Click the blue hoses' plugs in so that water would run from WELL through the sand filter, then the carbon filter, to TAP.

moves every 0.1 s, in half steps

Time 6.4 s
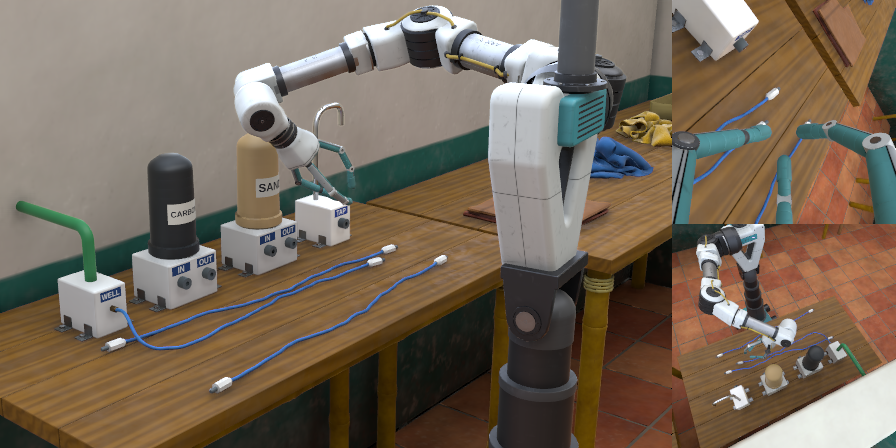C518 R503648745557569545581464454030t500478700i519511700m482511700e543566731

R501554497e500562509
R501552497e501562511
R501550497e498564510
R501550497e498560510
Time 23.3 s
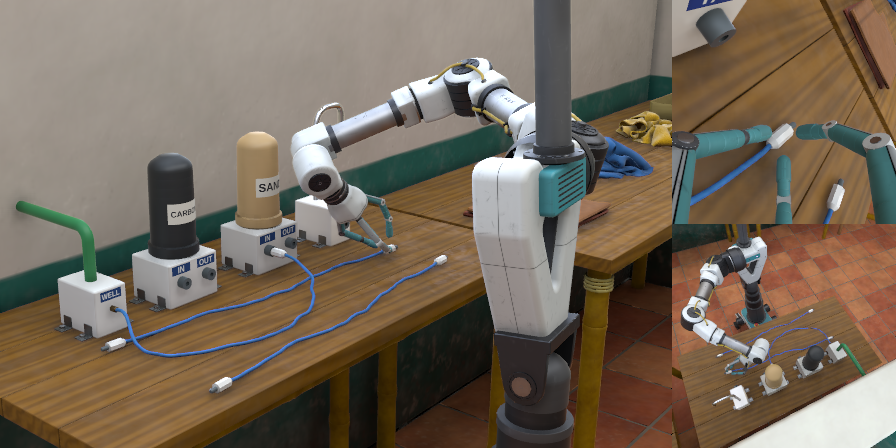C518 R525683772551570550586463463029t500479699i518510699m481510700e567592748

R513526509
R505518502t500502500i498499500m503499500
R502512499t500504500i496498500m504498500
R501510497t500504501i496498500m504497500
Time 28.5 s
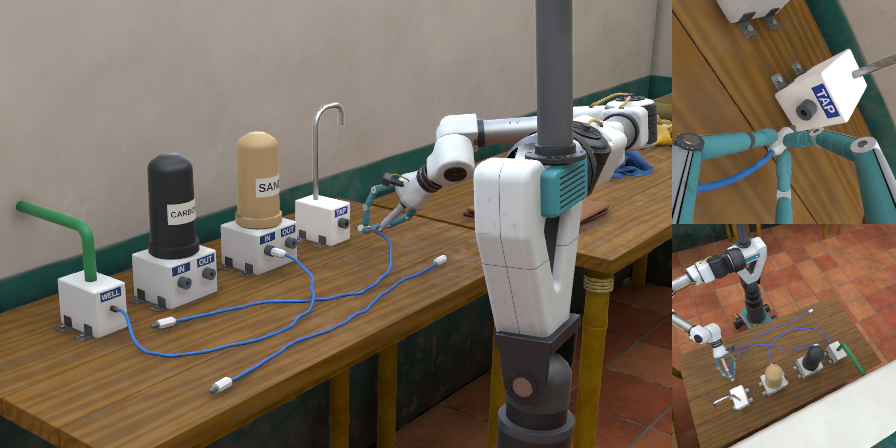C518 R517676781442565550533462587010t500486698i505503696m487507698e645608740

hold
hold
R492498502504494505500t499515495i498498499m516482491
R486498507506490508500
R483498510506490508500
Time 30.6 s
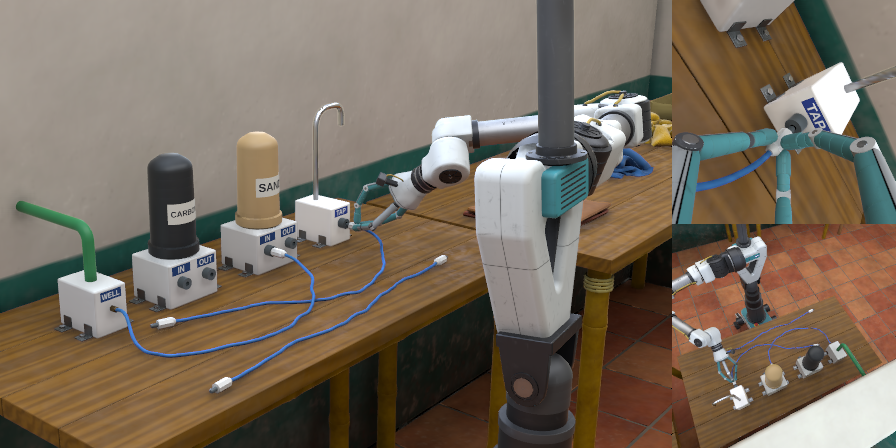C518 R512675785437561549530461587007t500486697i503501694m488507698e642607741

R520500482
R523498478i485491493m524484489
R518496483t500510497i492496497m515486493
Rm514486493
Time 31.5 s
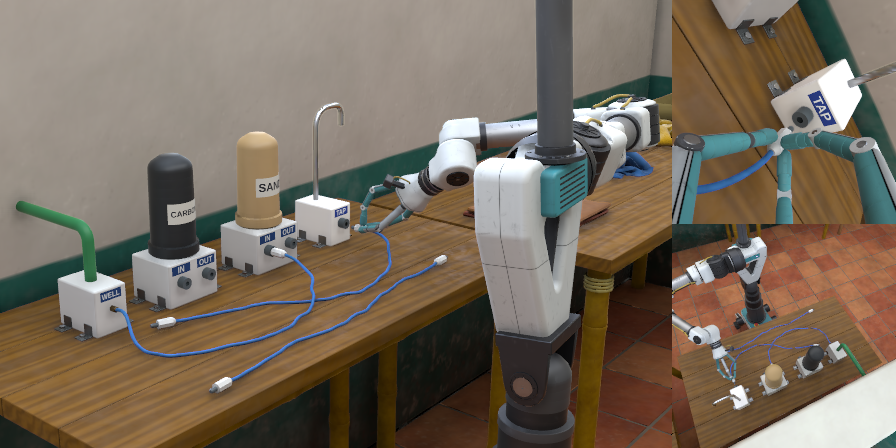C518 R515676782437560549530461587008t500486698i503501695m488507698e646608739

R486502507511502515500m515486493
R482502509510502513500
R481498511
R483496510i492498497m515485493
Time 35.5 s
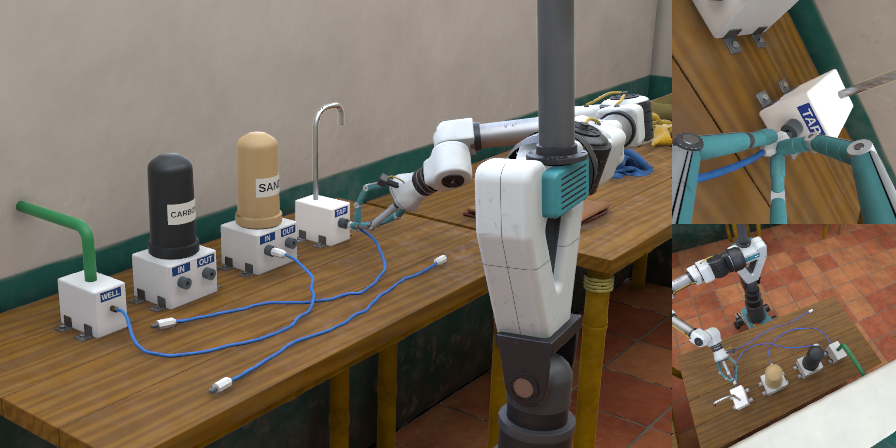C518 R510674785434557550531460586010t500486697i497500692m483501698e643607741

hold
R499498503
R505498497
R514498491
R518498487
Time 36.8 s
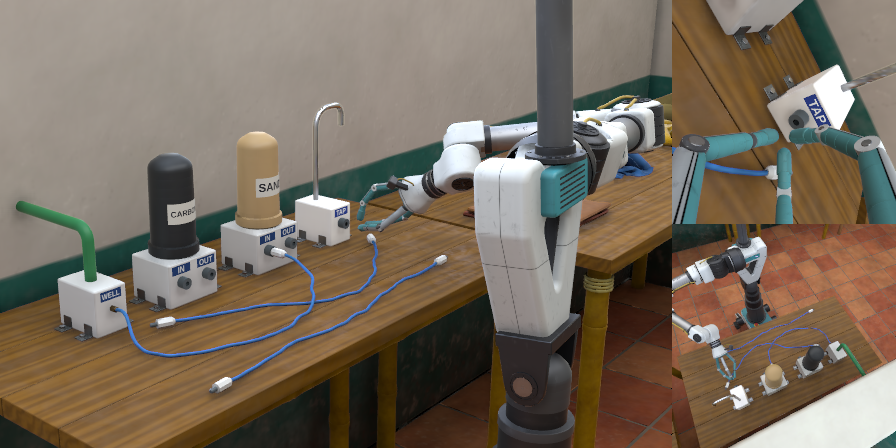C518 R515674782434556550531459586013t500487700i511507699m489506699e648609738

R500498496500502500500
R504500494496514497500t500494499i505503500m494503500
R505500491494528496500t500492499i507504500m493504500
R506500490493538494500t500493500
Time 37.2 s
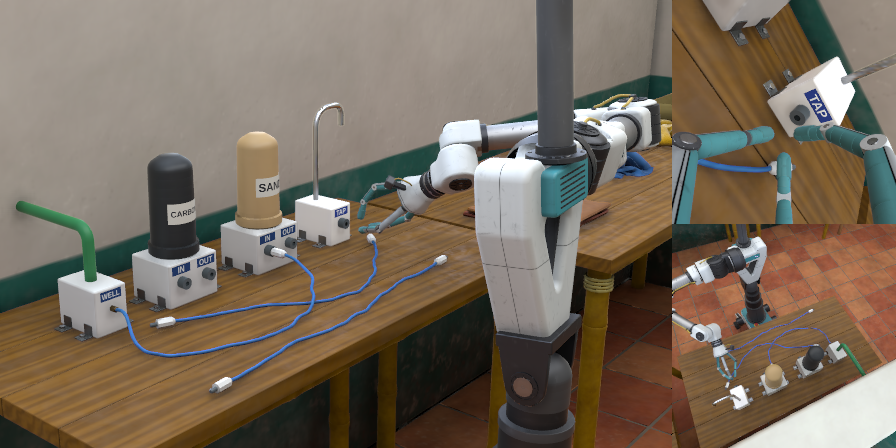C518 R516675781439558554538461584026t500480699i517510699m483510699e646608739

R505500491493544494500m497502500
R505498491493546494500
R505498491493546494500
R505498491492546493500
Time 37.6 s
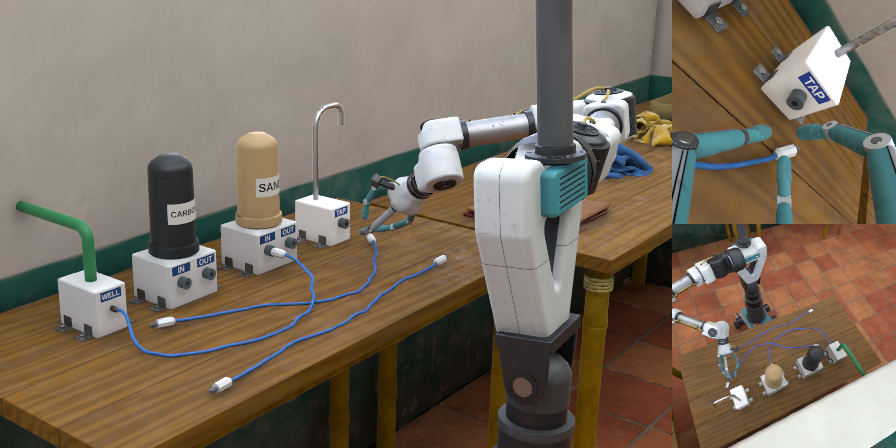C518 R518676781456562565556463574030t500478699i518511699m481511699e636605744

R505498491492546493500
R506498493490546494500
R505500491490546494500e413478526
R507500492493544494500
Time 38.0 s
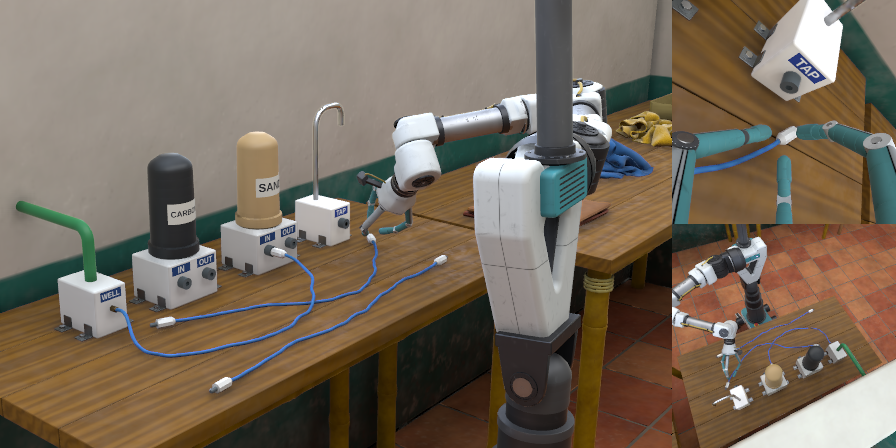C518 R520677781476567570572464559030t500478699i518511699m481511699e622602750

R507500492493540494500
R508500494496528495500
hold
hold
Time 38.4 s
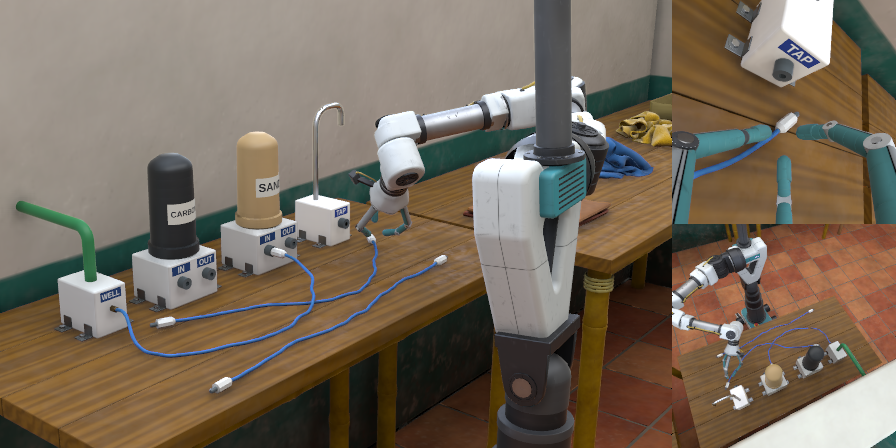C518 R521677780488569571579464549030t500478699i518511699m481511699e613600752

hold
hold
R496506520500504500500
R491516542
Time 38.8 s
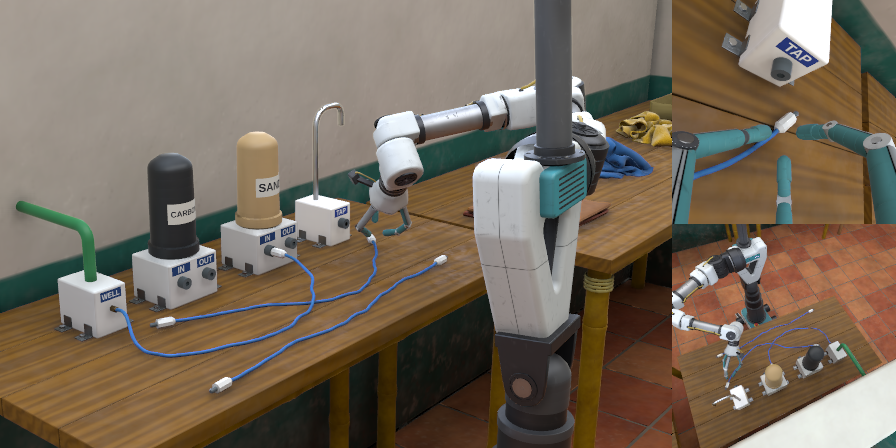C518 R521678782489570571580464548030t500478699i518511699m481511699e612600752

R488530554500506500500
R490538553
R492540539
R496536524
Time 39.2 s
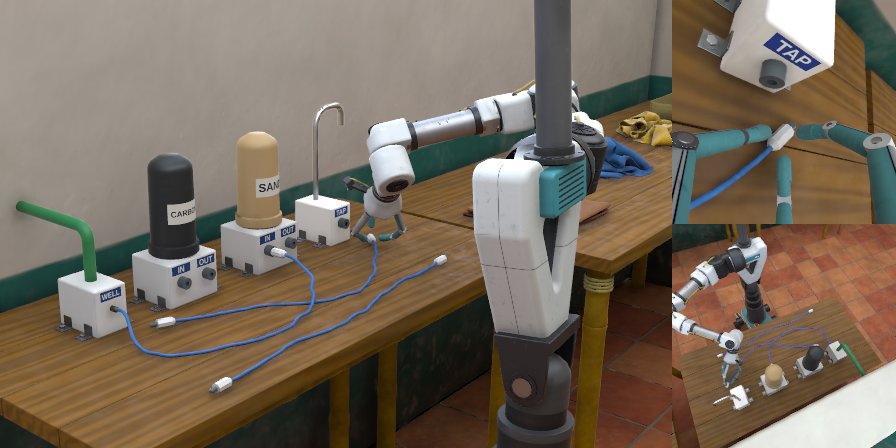C518 R520684790491570571581464546030t500478699i518511699m481511699e609601752

R497524512
hold
hold
hold
R502506499t500501501i498499500m502498500
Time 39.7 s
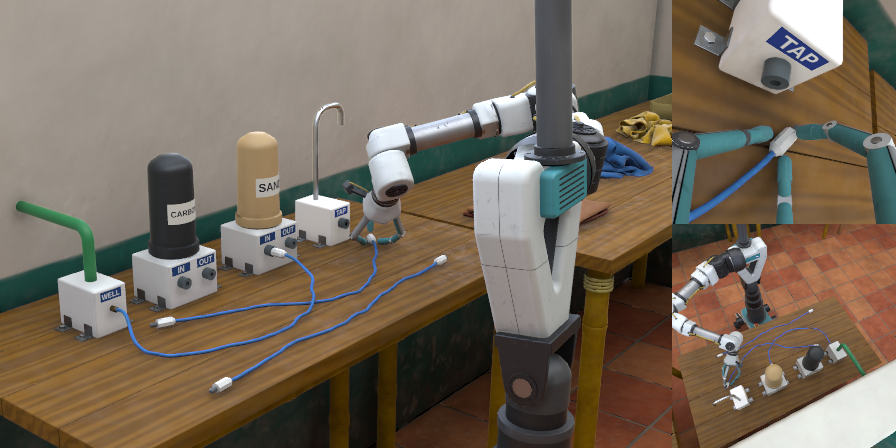C518 R519686791490570571581464546028t500480699i518511699m482511699e609602752

R502508499t500503501i496498500m503497500
R502510499t500503500m503497500
Rt500503500i496498500m503497500
R504500498t500499500i499499500m500499500
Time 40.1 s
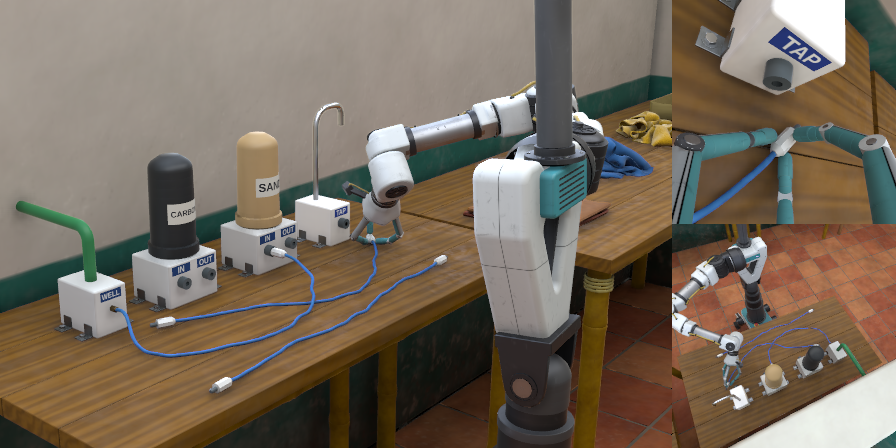C518 R519687791490569571581464546020t500485699i515509699m485510699e608603752

R504490500t500503499i495497498m505495498
R504472498t500507498i490494496m510492496
R504452498t500510497i488493495m512492495
R500436496t500506499i496498499m507495498e516482497
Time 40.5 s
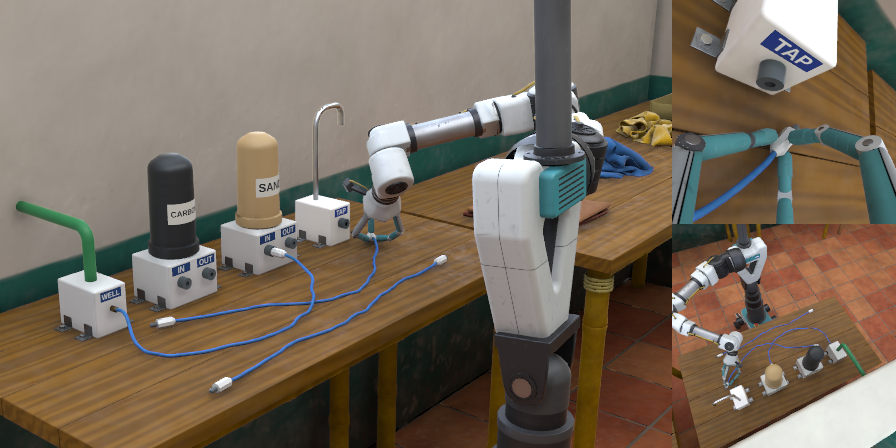C518 R519684792490570571581464546014t500486698i510506697m487509698e610602752

R500436496i498499500e516482497
R500454496t500505498m506494497e513484498
Ri498498499
R501488497
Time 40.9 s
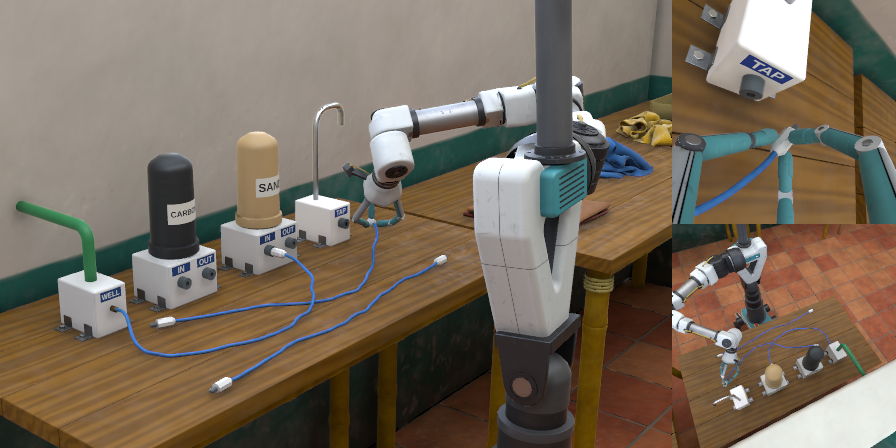C518 R519676791490570571581464546015t500486698i510506698m487509699e611599752

hold
hold
Rm505493498
R499498494501494502500t500510497i492495497m510490496
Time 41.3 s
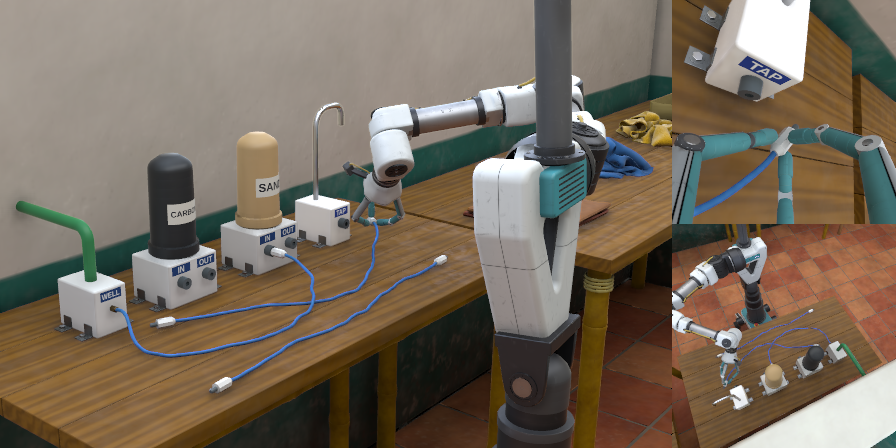C518 R520676791490570571581464546015t500486698i510506698m487509698e611599752

R499498485503480501500t500513496i488493495m515487494
R500498478504468503500m515487493
R502498477506460504500t500514495m516487493
R500498478506458504500
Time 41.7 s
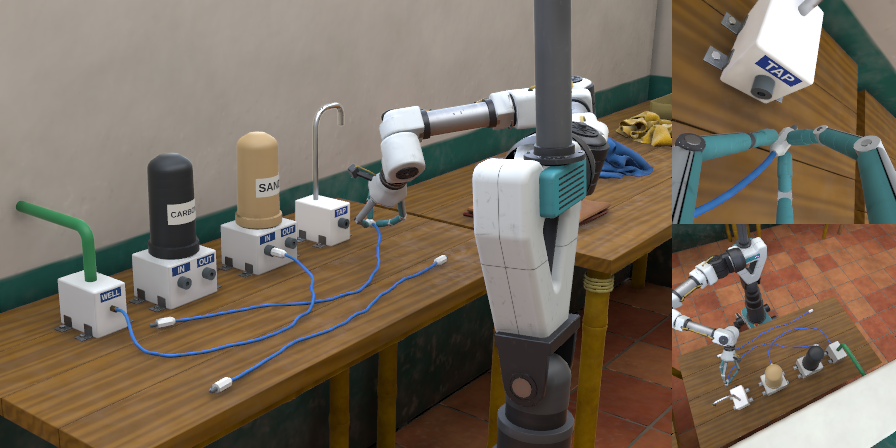C518 R519676789480568570574464557013t500486698i509505697m487508698e618601750

R499498478506456504500m515486493
R499498478506456504500
R500498480506456504500
R502500481506456504500
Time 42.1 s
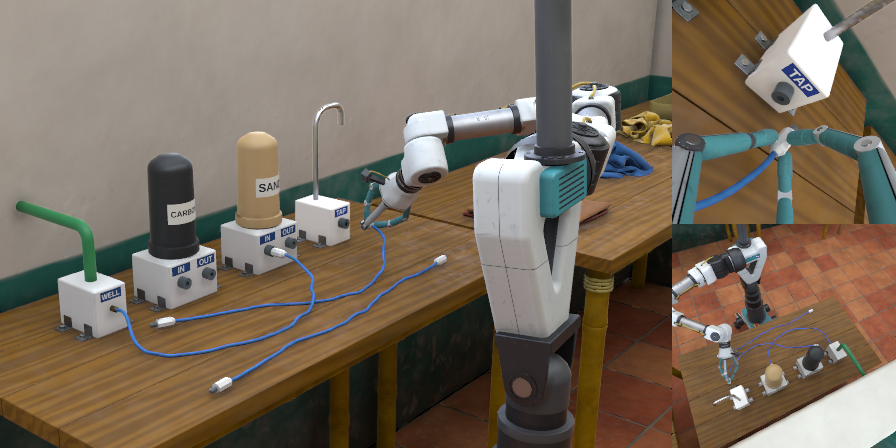C518 R517676786462565565559463572013t500487698i509505697m487508698e631604747

R500500482506456504500
R499500478506458504500
R498498477504460505500
R496498478504468503500m515485493
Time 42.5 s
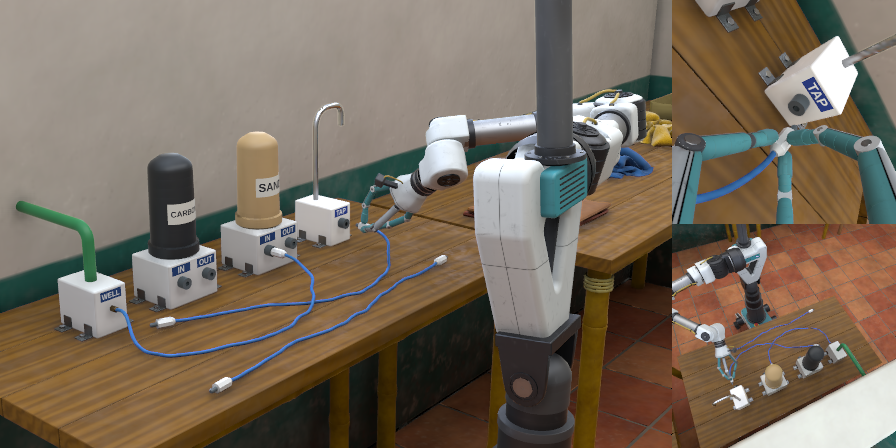C518 R516676782446563556541461582013t500487698i509505697m487508698e641607742

hold
hold
hold
hold
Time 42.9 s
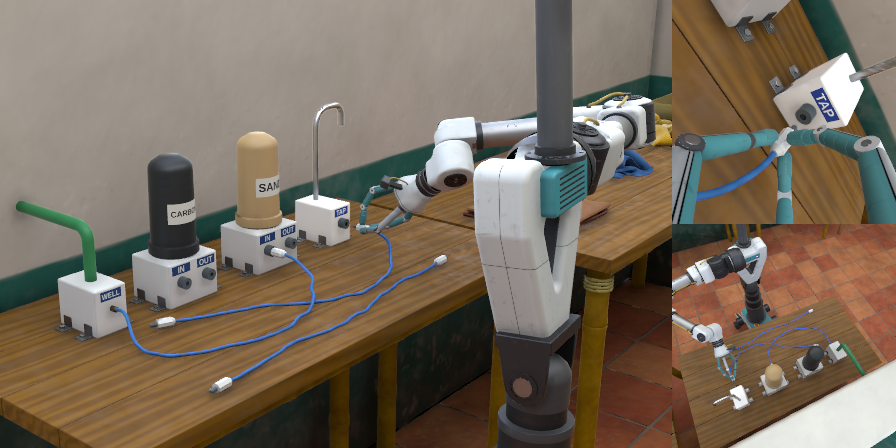C518 R515676781441562552535461585013t500487698i509505697m487508698e644608740

Ri491494496m515484492
R499496498
R491496504500498500500
R482494513
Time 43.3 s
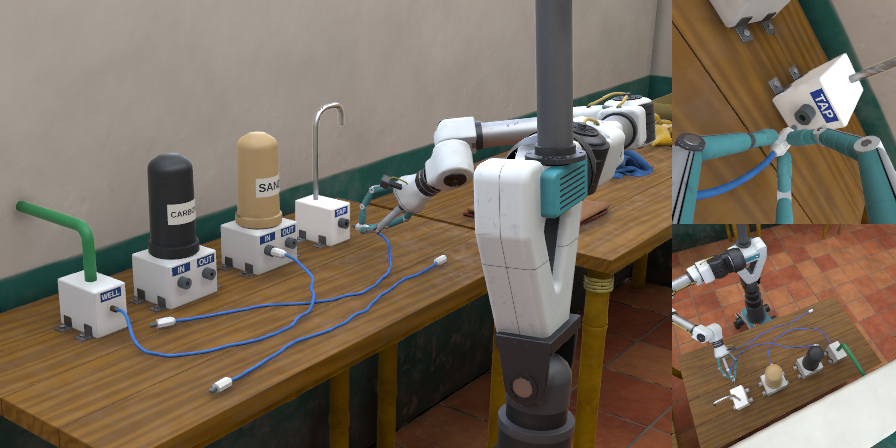C518 R515676781441562552534461585013t500486698i508505697m487508698e644608740

R478494515
R478494515t499515495i492494497
R483496510
R485496509
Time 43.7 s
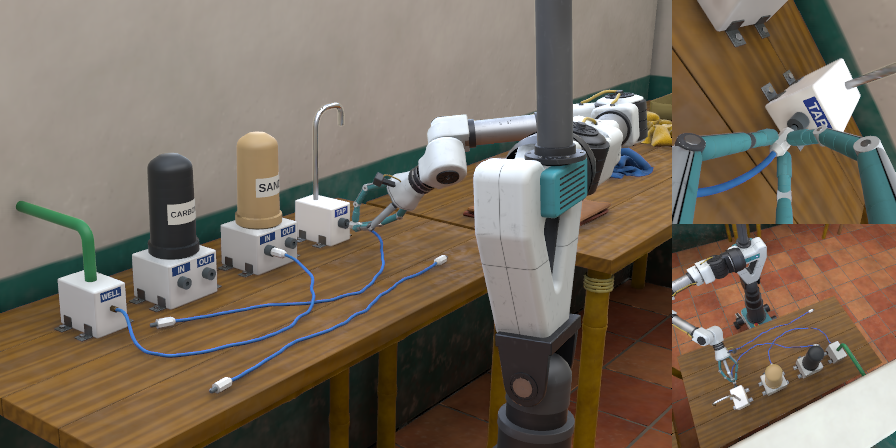C518 R511675784441562552534461586013t500487698i508505697m487508698e641607742

R486498509
R488498508
Rt499516494m518484491
Rt499518494i490492496m521483490
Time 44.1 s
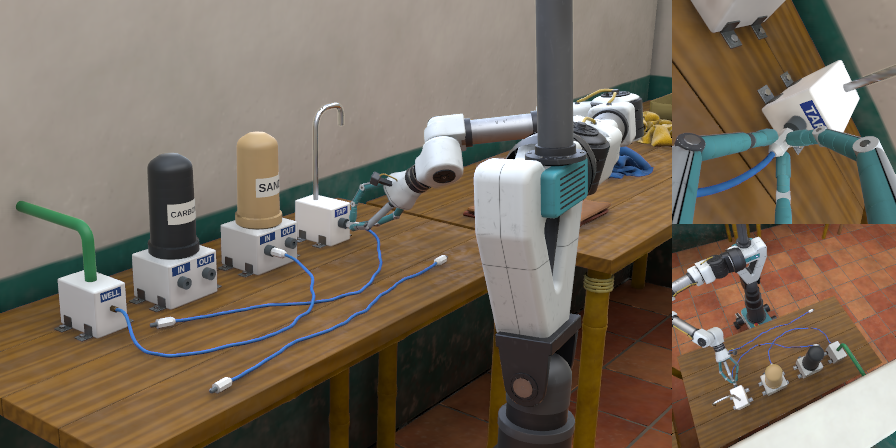C518 R510675785441562552534461586012t500486698i508505697m486507698e639606743

Rt499520492i487490494m523481488
Rt499521492i486489494m525480488
Rt499521492
R498498501t499521492i487490494m525480487
R496498502t499525490i482487491m530478484
R495500504t499526489i481486490m531477483
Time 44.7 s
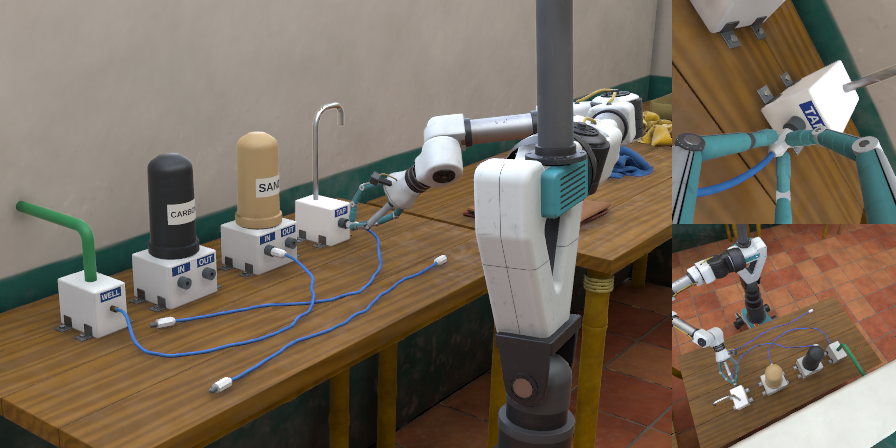C518 R510675785441562552534461586012t500487698i507504697m486507698e639606743

R494500507t499527489
R494502510t499526489
R492502511t499525490i482486491m532477483
R490502511t499525490m532477482
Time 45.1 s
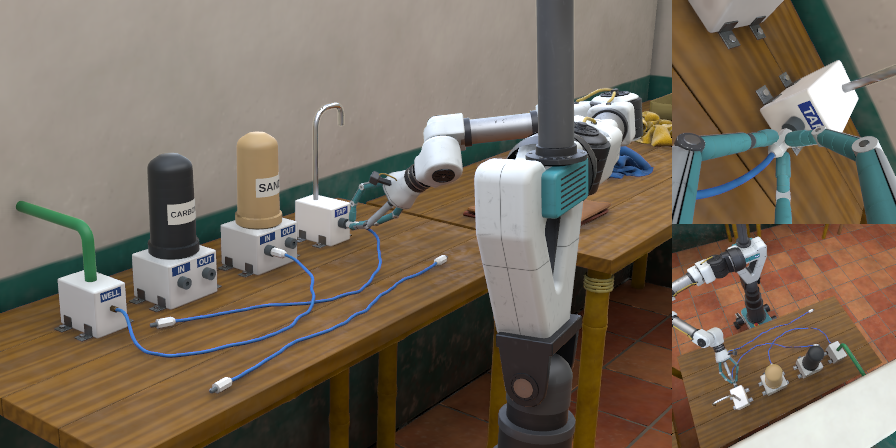C518 R510675786441562551534461586011t500487697i507504697m486507698e638606743

R488502512t499525490i483487491
R487502515t499525490i483487492
R487502515t499526490
R488502512t500525490i474486486m532483485
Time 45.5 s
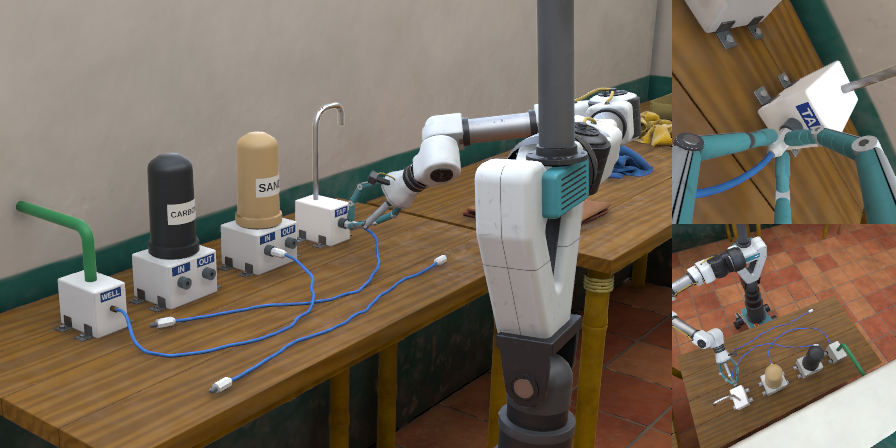C518 R509675787441562551534461586011t500486698i507503696m486506698e637606744

hold
hold
hold
R495500504i476487488
R498500501
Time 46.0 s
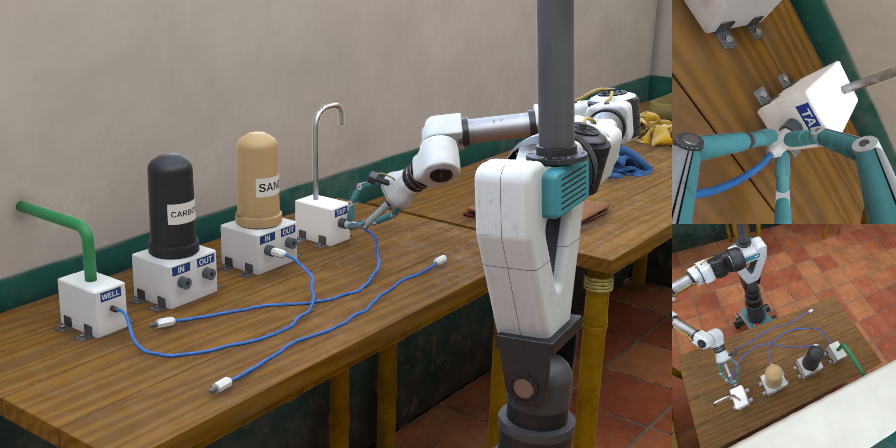C518 R509675787440562551534461586011t500486698i507503696m486506698e637606744

R501498497
R505498496i475486487
hold
hold
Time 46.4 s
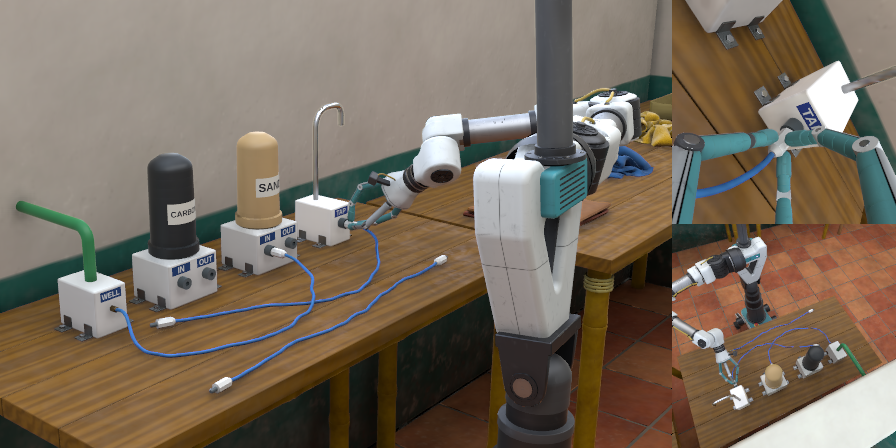C518 R509676786440562552534461586011t500487697i507504697m487507698e638606744

hold
Rt500519493i480489490m524485489
Rt500506498i493496497m508495497
R499496498t500499500i500501500m499500500
Rt500499500i501501500m499501500
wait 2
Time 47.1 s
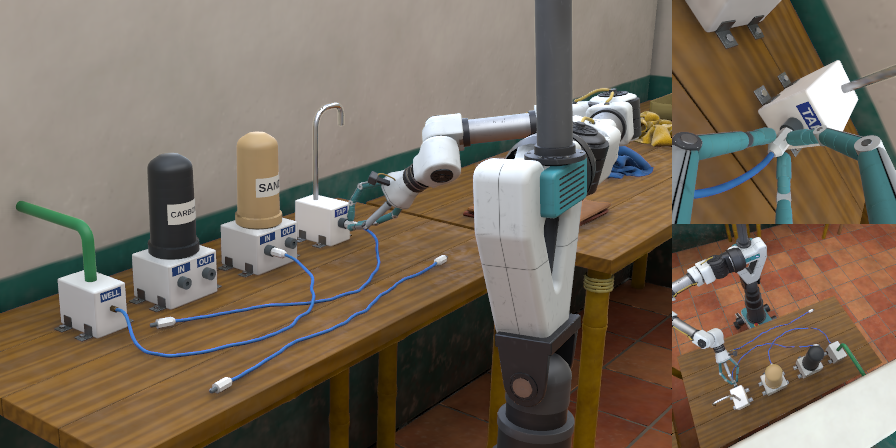C518 R509676786441562552534461586016t500484698i508505697m485509699e638606743

R506474490500504500500t500499500i502501500m499501500
R514450482499512498500t500498500m498501500
R522432472497524499500m499500500
R529428462497534499500i505503501m499500500
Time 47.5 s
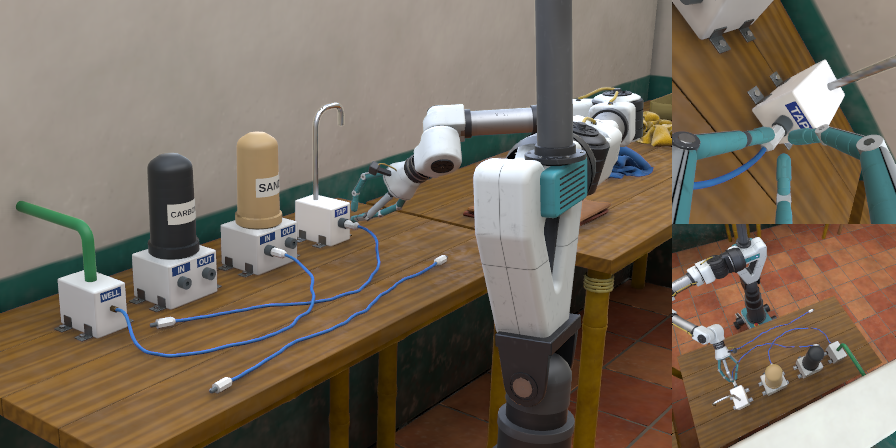C518 R512668784445562555540462583019t500482698i510506697m483509699e639606743

R533436453497542499500t500498501i507504502m499501501
R539450446497546499500t500497501i506504502m498501501
R542466443497548499500i504502501e457476521
R542476443497548499500i502501501
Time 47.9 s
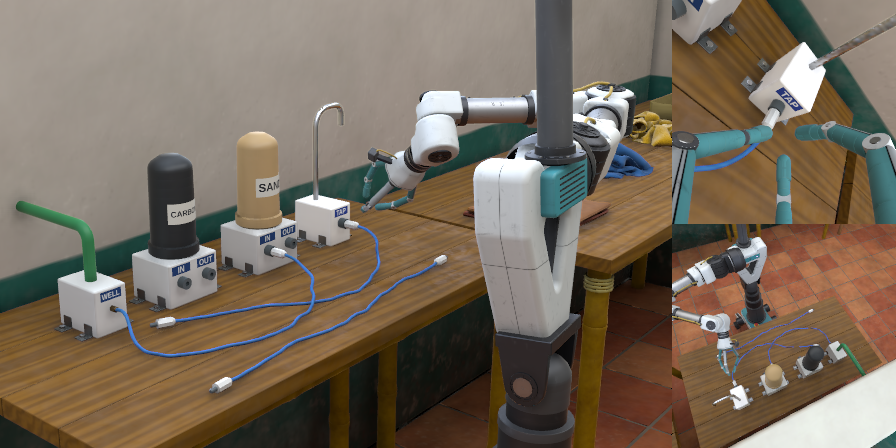C518 R519661777460564566560463571028t500479699i518510699m482510699e635603745

R541486445497548499500t500499501
R541490445497548499500
R539494446496548497500m500501500
R537496447496550497500
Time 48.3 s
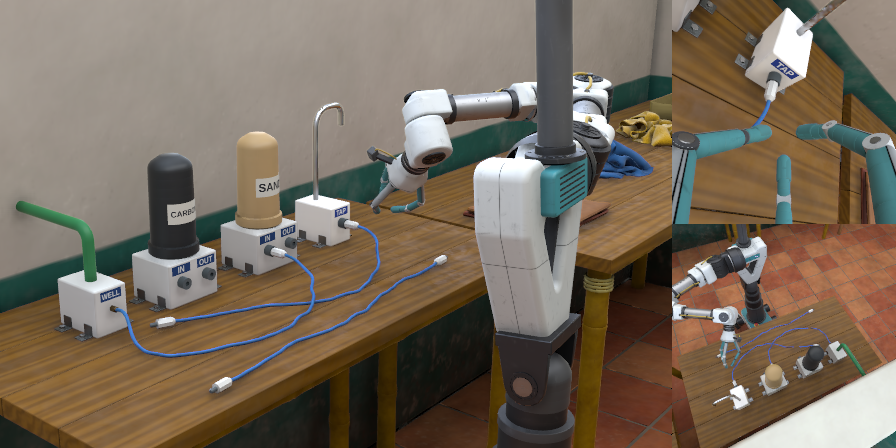C518 R526660769479566573576464554029t500478700i518510700m482511700e624599749

R537498447496550497500
R538500449497548499500e420478513
R538504449497548499500
R538508449497548499500
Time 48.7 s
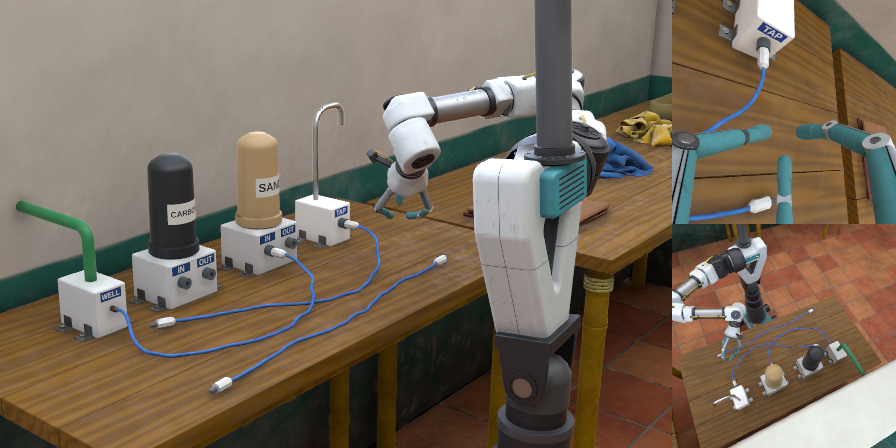C518 R533661762497567574587465535030t500478700i518510700m482511700e610595752

R536512450496548497500e426490506
R536520450496548497500e429488505
R537530452496548497500e429480500
R538540453497548499500e435480498
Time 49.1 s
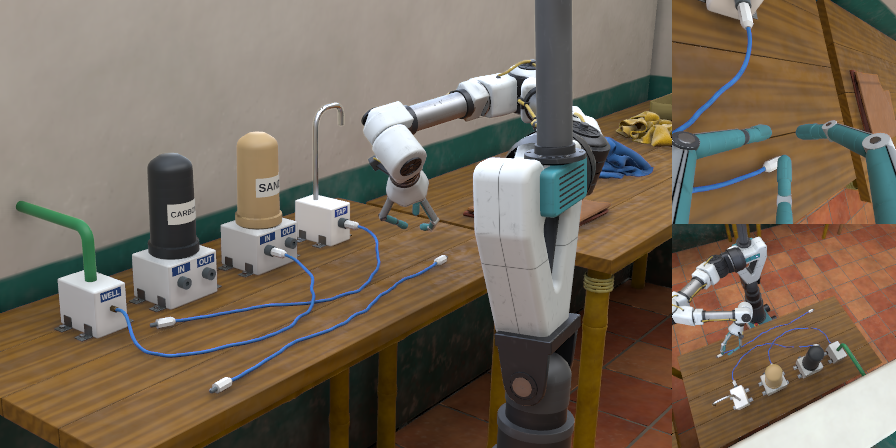C518 R541665753519569570593464509030t500478700i518510700m482511700e598593752

R535548457497546499500e438480496
R532554460497542499500e445484495
R528552467497532499500e455486495
R524544471498522501500e467484496
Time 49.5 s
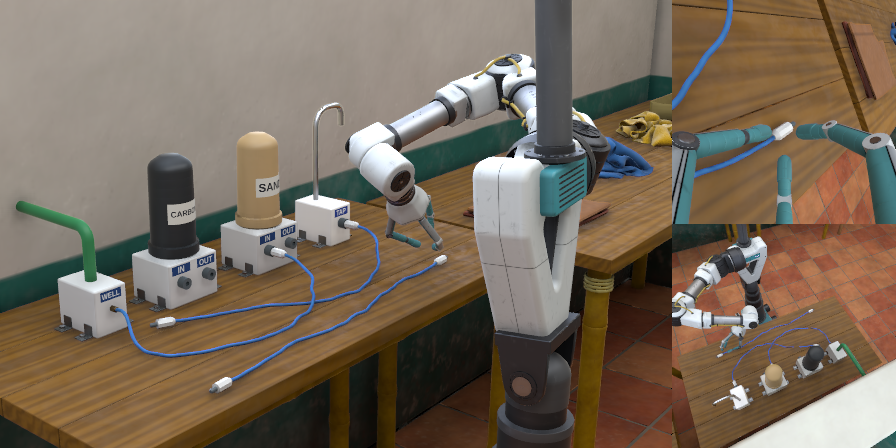C518 R547674747534569563593464489030t500478700i518510700m482511700e587590752

R516528482
R508512489
hold
hold
hold
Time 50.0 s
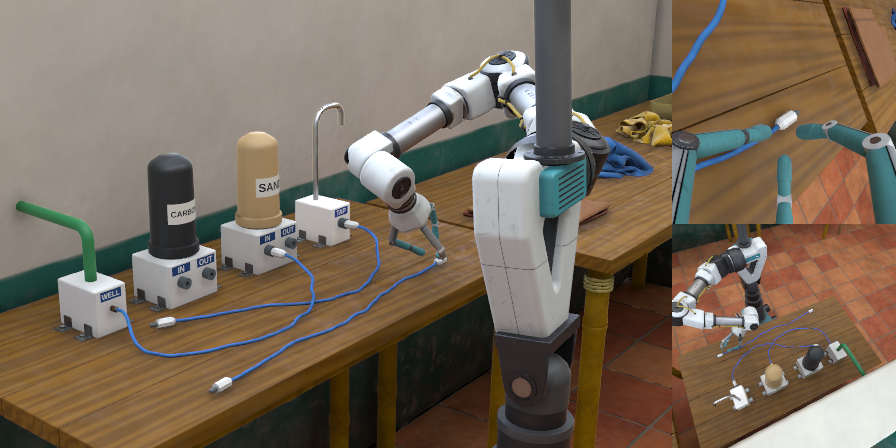C518 R548677745536570562592464486030t500478700i518510700m482511700e584588751

R509506518502508499500
R519516540501514497500
R525530552501516497500
R527540552500514500500
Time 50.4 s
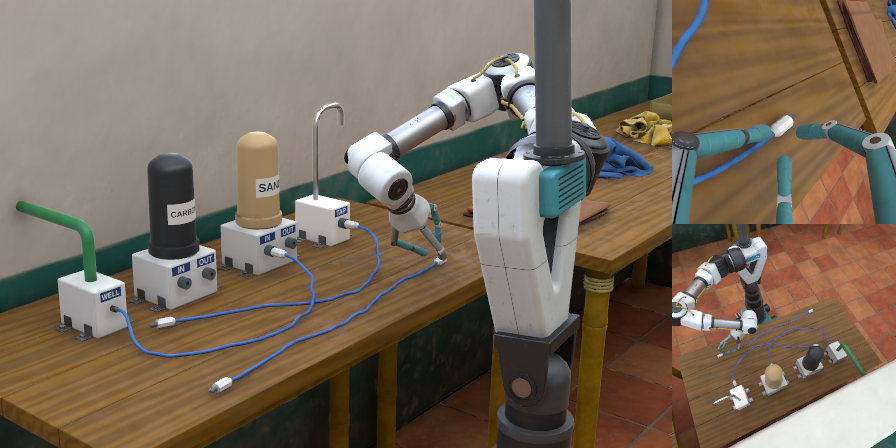C518 R550679749539569560591464482030t500478700i518510700m482511700e588590752

R520542537
R513536523
R507524510
hold
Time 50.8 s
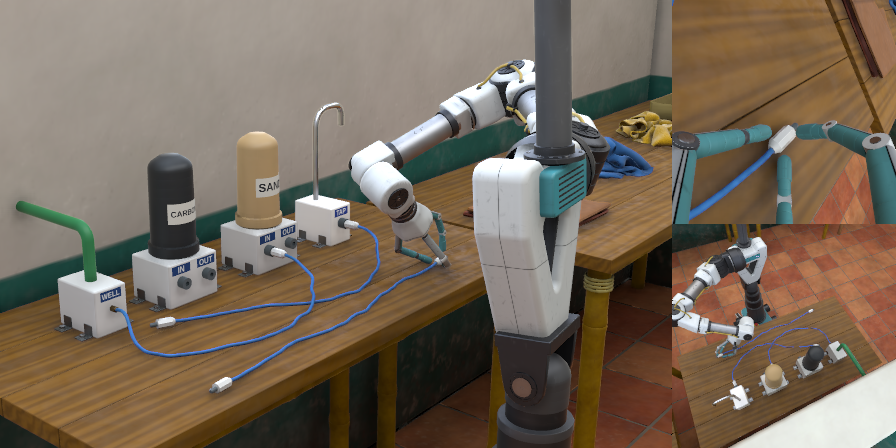C518 R553685755542569558590464478030t500478700i518510700m482511700e591593752

hold
hold
R504504498t500502500i497499500m502498500
R504508498t500505500i495498500m504497500
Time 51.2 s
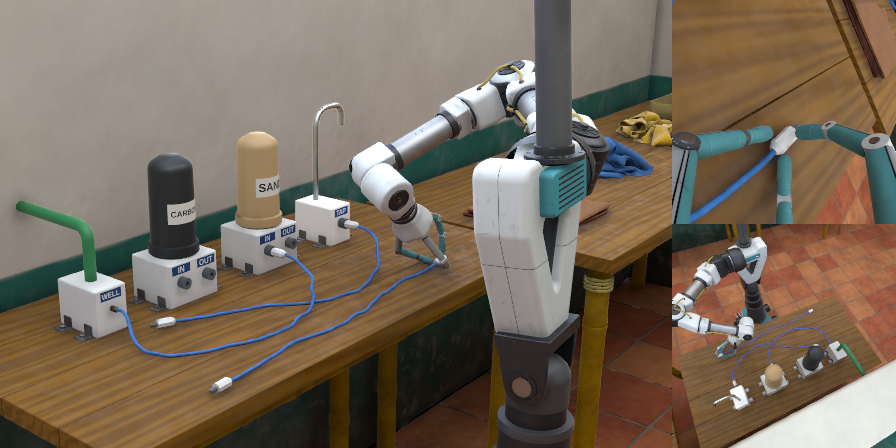C518 R553686756542569559591464478025t500481699i517510700m483510699e591593752

R504510498i495497500m504497500
Rt500504500i496497500m504497500
R504500498t500501500i497498499m503497499
R504490498t500504499i492495497m508493497
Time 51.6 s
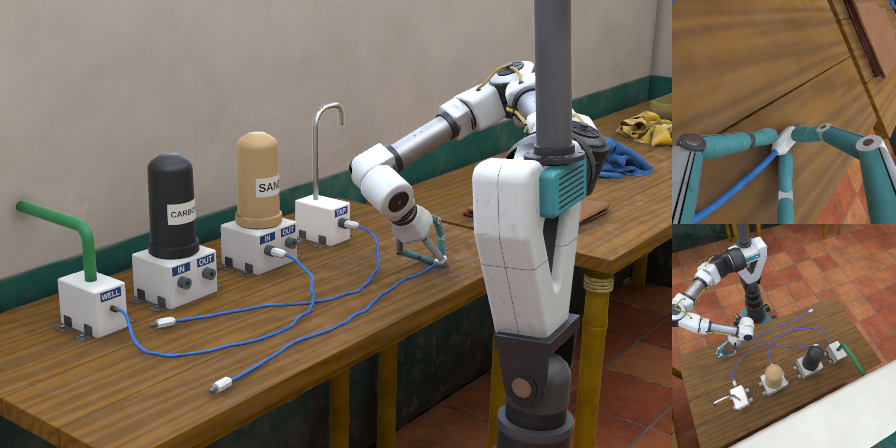C518 R553687756542569559591464477018t500486699i513508700m487510700e590594752

R504472498t500508497i487493494m512490494
R503452496i488494495e516476497
R500438496t500506498i497499499m507494497
R500438496
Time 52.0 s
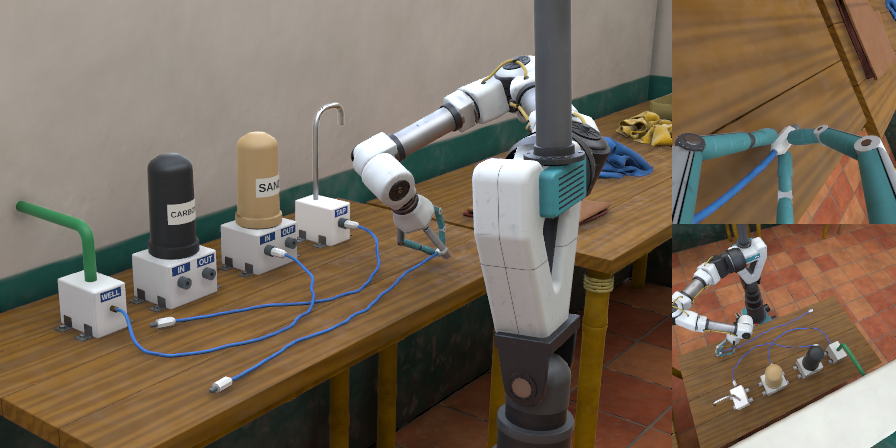C518 R554680756542569558591464478014t500486698i510506698m487509699e593591752

R501454497m507493497
hold
R501488497
hold
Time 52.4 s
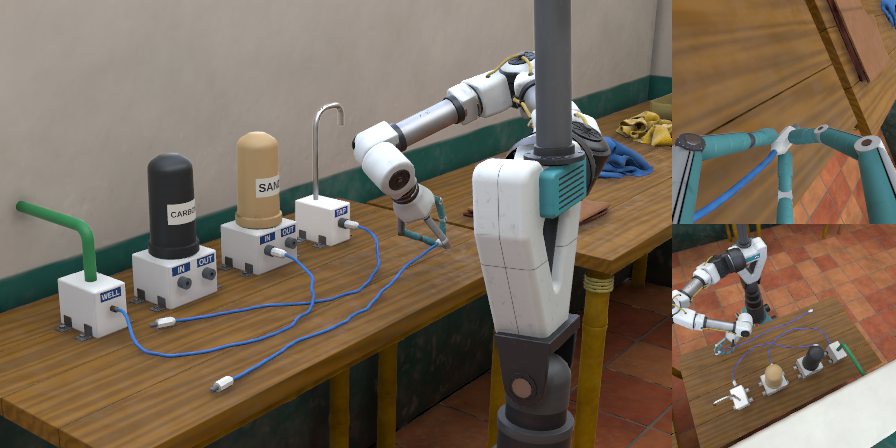C518 R554676756542569558591464478014t500486699i510506698m487509699e595589752

Rm506492497
hold
R488496493502494499500t500510497i492496497m511489495
R465492483502484499500t500513495i488493495m516486493
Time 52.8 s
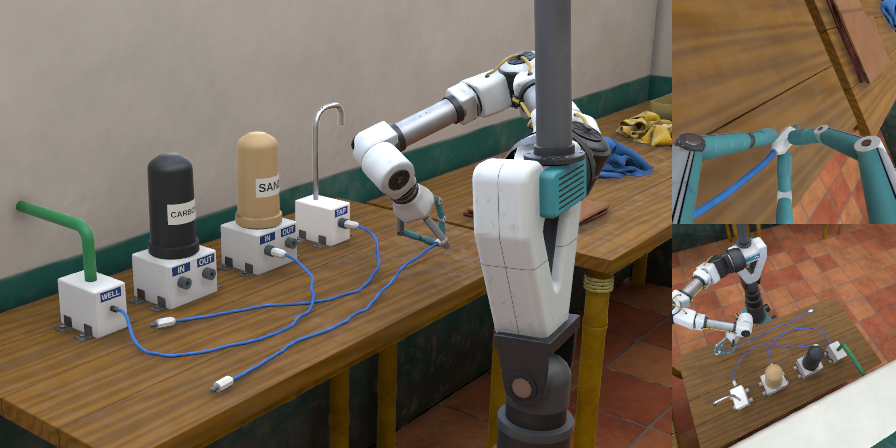C518 R553676756541569559591464479014t500486698i509506698m487508699e594588752

R445490473502470499500
R434488467503460501500t500513495
R433490465503454501500i490494496m516485492
R436492468503452501500
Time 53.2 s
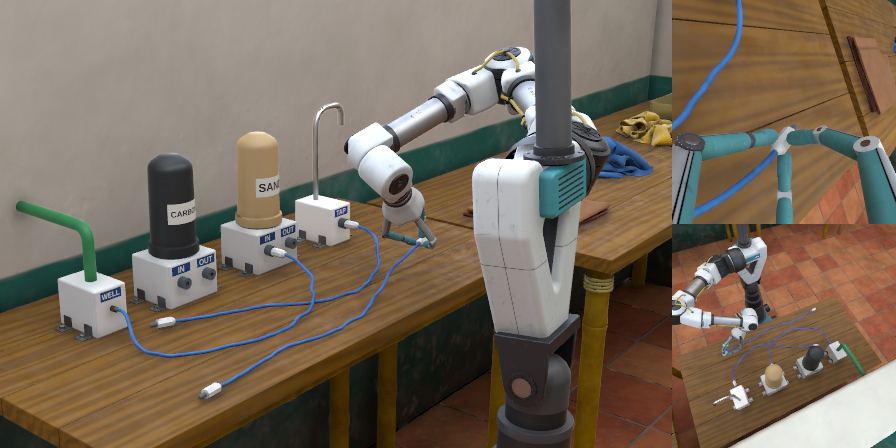C518 R543674752530568567593464495013t500486698i509505698m487508699e586586751

R439494469504450500500
R441496473504450500500
R443496474503450501500
R446498475503450501500e493484494
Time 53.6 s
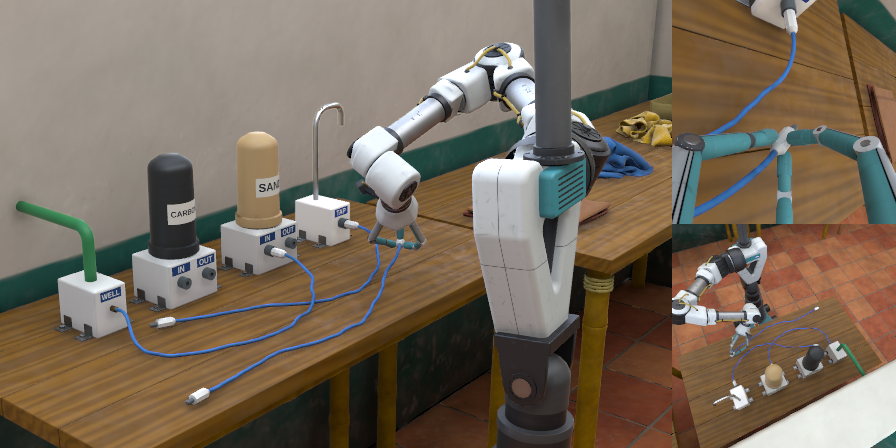C518 R531674748508567574590464523013t500486698i508505698m487508699e581584750

R449498476504450503500
R449498476504450503500i491495496m516484492
R449498476503450501500
R448498478504450500500
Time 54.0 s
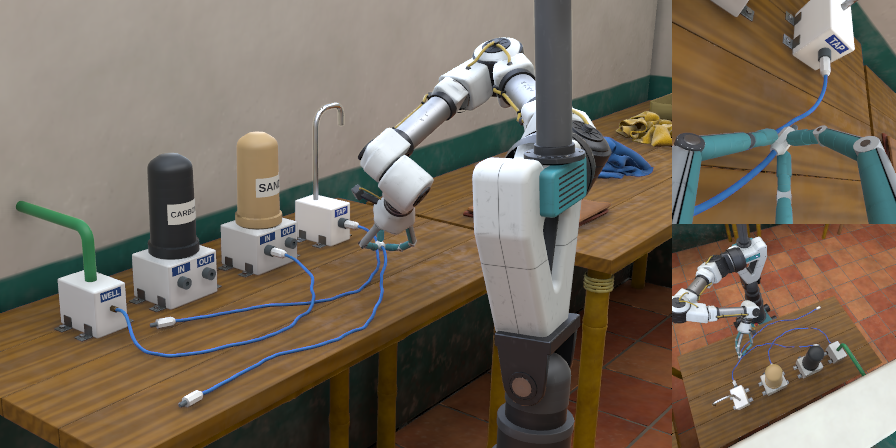C518 R521674745486565574581464547013t500486698i508505697m487507699e580582749

R447500481504450500500t499514495i492495497
R446500484504452500500
R445500486503452501500
R442500490503450501500e554514507
